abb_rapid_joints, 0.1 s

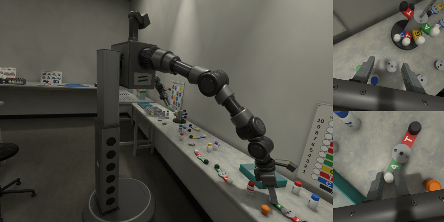R joints 51 75 -128 42 -5 16 -24, 275 -898 25, 20 -35 -92, -88 -48 0, 24. L joints 72 51 -95 102 -40 -10 -103, 557 241 136, 33 -44 -84, -81 -59 -1, 58. Torso joints 841. Base. Camera -413 -1085 467, 57 79 -24, 82 -56 9
T_ROB_R: MoveAbsJ [51.2,74.9,-128.4,42.1,-5.0,15.8,-24.0], vmax, fine, tool0;
T_ROB_R: g_MoveTo 23.5;
T_ROB_L: MoveAbsJ [71.9,51.3,-94.7,102.0,-39.8,-9.9,-102.6], vmax, fine, tool0;
T_ROB_L: g_MoveTo 58.4;
Set_torso [841.3];
Set_base [0.0,0.0,0.0];

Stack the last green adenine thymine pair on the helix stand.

T_ROB_R: MoveAbsJ [57.6,80.1,-125.0,50.0,-12.3,11.8,-32.2], vmax, fine, tool0;
T_ROB_R: g_MoveTo 13.9;
T_ROB_L: MoveAbsJ [72.0,51.4,-94.7,102.1,-39.8,-9.8,-102.6], vmax, fine, tool0;
